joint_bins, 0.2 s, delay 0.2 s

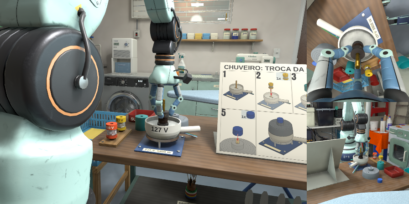R joints -10 10 118 -3 42 -126, 380 71 906, 0 0 -100, -74 67 0, 30, tips 0 -24 146, 20 12 146, -19 11 146. Torso joints 208. Base. Camera -176 -263 1079, 81 54 -21, 56 -83 2

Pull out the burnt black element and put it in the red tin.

128 123 125 128 136 128 24 128 133 124 123 125 121 133 126 120 128 128 128 128
